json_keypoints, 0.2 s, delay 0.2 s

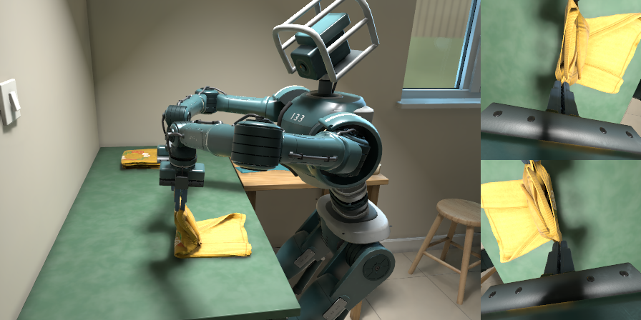R 450 -38 148, 5 13 -99, 100 3 6, 2. L 438 102 149, 7 -14 -99, -100 2 -7, 3. Base. Camera 436 1079 616, -15 -93 -33, -99 15 3
{"right": {"points": [443.9, -53.6, 266.7, 439.3, -37.9, 147.3, 461.5, -37.3, 148.6]}, "left": {"points": [429.4, 118.5, 267.7, 426.3, 102.2, 148.3, 449.2, 101.7, 150.0]}, "base": [0.0, 0.0, 0.000]}

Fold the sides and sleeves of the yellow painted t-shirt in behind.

{"right": {"points": [475.5, -54.5, 269.3, 477.6, -38.4, 149.8, 500.1, -37.7, 152.5]}, "left": {"points": [460.7, 119.3, 270.5, 464.4, 102.5, 151.2, 487.7, 102.2, 154.3]}, "base": [-0.2, 0.1, 0.000]}
